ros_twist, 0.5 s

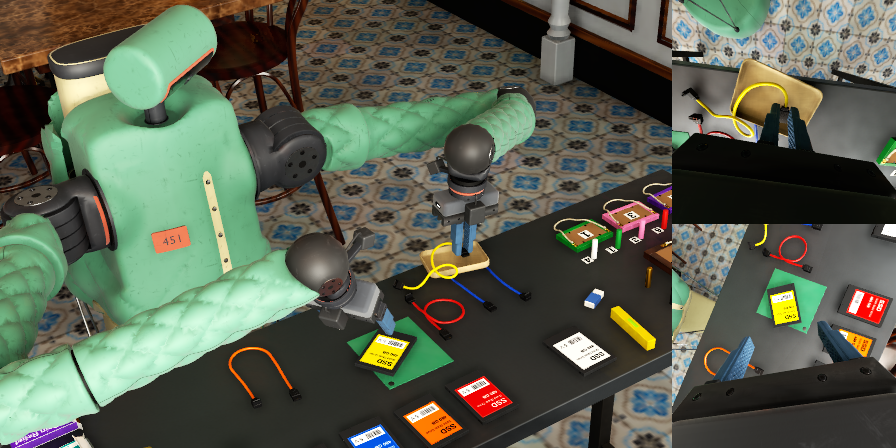R 593 98 139, -29 44 -85, 83 55 0, 90. L 410 426 38, -5 -4 -100, 13 99 -5, 13. Camera 1669 -486 1118, -74 39 -55, 50 86 -7

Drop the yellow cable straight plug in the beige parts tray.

right_twist: {linear: {x: 0.000, y: 0.000, z: 0.000}, angular: {x: 0.00, y: 0.00, z: 0.00}}
right_gripper: {position: 0.090}
left_twist: {linear: {x: 0.000, y: 0.001, z: -0.019}, angular: {x: 0.00, y: 0.01, z: 0.04}}
left_gripper: {position: 0.000}
